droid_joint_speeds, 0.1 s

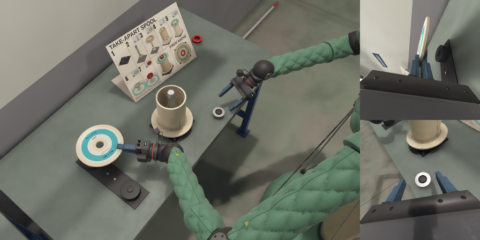R joints 16 32 -52 113 -145 43 -4, 610 44 85, 41 69 -60, 86 -52 0, 78. L joints 41 55 -79 90 -42 -68 -150, 847 496 130, 91 42 -1, -1 0 -100, 7. Torso joints 871. Camera 326 867 1258, 29 -45 -84, -84 -54 -1

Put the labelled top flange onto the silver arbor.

[0.01, 0.00, 0.00, -0.01, 0.01, 0.00, -0.01, 0.29, 0.00, 0.40, -0.07, 0.63, -0.23, 0.34, 0.03, 1.00, -0.001]
